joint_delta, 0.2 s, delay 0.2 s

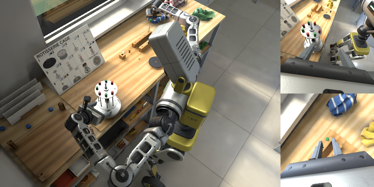R joints 114 75 -121 62 -102 64 -135, 471 -685 195, 29 -41 -87, -82 -57 0, 30. L joints 129 81 -119 108 151 -79 107, 351 237 312, -10 -81 -57, -99 13 0, 80. Torso joints 407. Base. Camera -8 722 1276, 19 -55 -81, -91 -42 7

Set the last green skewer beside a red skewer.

R444472499441539449479500 B500500500
